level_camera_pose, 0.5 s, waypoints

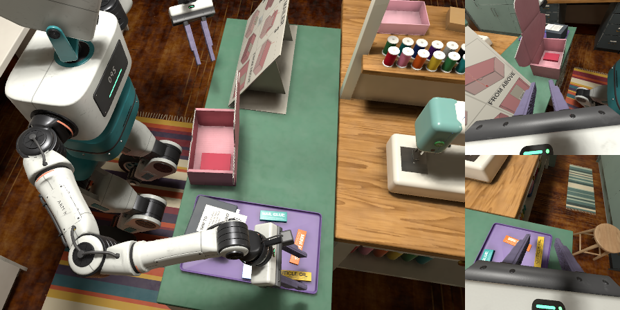R 141 931 208, 61 79 -6, -9 0 -100, 65. L -104 855 823, 25 64 -72, -94 0 -33, 34. Base. Camera 1016, -2 87 49, 100 2 0
R535733302561579494491500400065 L474714456525564428406500467034 B500500500

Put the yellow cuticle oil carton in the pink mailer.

R542749302561579494491500400038
